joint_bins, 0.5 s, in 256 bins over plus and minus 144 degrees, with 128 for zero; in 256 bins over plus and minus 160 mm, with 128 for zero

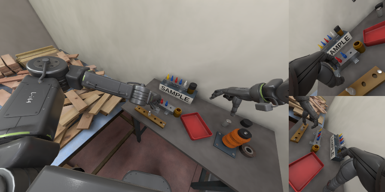R joints 86 83 -75 125 89 -63 12, 445 -276 182, 0 0 -100, 85 53 0, 81, tips 13 -11 103, 20 89 104, 5 90 105, -9 33 56, -18 33 51. L joints 98 33 -108 124 45 -61 79, 465 12 90, 8 -4 -100, -88 46 -9, 27, tips 12 -20 104, 20 -59 105, 6 -59 105, -8 -34 53, -18 -33 48. Torso joints 707. Base. Camera 132 13 517, 67 12 -73, 17 -98 0

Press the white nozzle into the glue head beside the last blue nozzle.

128 128 128 128 128 128 128 255 128 128 128 128 128 128 128 128 128 128 128 128 128 128 128 123 130 125 129 120 129 130 86 128 128 128 128 128 128 128 128 128 128 128 129 129 128 129 126 128 128 128
